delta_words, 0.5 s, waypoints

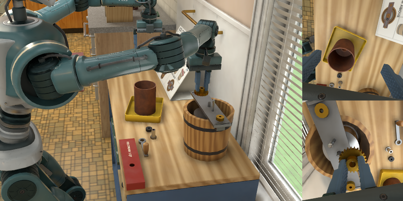R 183 514 1090, 0 100 0, -99 0 -16, 20. L -5 496 1476, 0 100 0, 100 0 8, 110. Base. Camera 786, 0 46 89, 100 -1 0

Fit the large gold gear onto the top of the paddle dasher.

R right 10 down 6 near 5 ccw 2 close 20 L right 0 B500500500
